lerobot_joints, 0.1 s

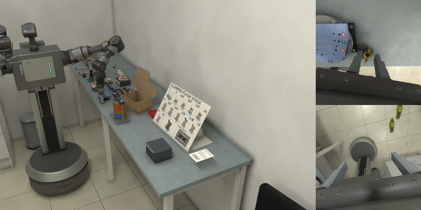R joints 143 31 -89 126 -84 53 -171, 342 -181 351, 0 0 -100, 0 -100 0, 110. L joints -53 121 32 139 -61 -5 55, 336 395 26, -1 0 -100, 97 -24 -1, 30. Torso joints 699. Base. Camera 2345 -129 1039, -79 40 -46, 45 89 -1
{"right_j1.pos": 142.5, "right_j2.pos": 30.5, "right_j3.pos": -88.9, "right_j4.pos": 125.6, "right_j5.pos": -84.0, "right_j6.pos": 52.7, "right_j7.pos": -171.4, "right_grip.pos": 100, "left_j1.pos": -52.6, "left_j2.pos": 120.8, "left_j3.pos": 32.4, "left_j4.pos": 138.6, "left_j5.pos": -60.7, "left_j6.pos": -4.9, "left_j7.pos": 54.7, "left_grip.pos": 27, "t1.pos": 698.5, "forward.pos": 0.0, "left.pos": 0.0, "turn_left.pos": 0.0}

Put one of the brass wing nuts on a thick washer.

{"right_j1.pos": 142.5, "right_j2.pos": 30.5, "right_j3.pos": -88.9, "right_j4.pos": 125.7, "right_j5.pos": -84.0, "right_j6.pos": 52.7, "right_j7.pos": -171.3, "right_grip.pos": 100, "left_j1.pos": -54.6, "left_j2.pos": 121.5, "left_j3.pos": 31.0, "left_j4.pos": 137.8, "left_j5.pos": -58.5, "left_j6.pos": -7.1, "left_j7.pos": 53.8, "left_grip.pos": 27, "t1.pos": 698.7, "forward.pos": 0.0, "left.pos": 0.0, "turn_left.pos": 0.0}
